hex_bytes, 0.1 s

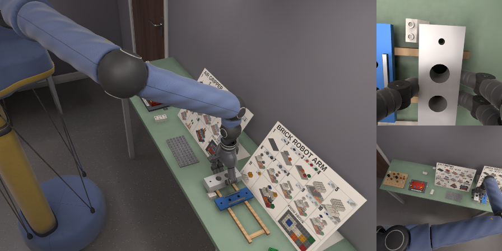R 179 953 795, 0 100 0, -42 0 91, 45, tips 0 -35 176, 15 33 178, -15 33 177. Base. Camera 1004, 2 65 76, 100 -4 0

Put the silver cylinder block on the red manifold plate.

80D807791800800800CC3800800800800800800800800800800800800
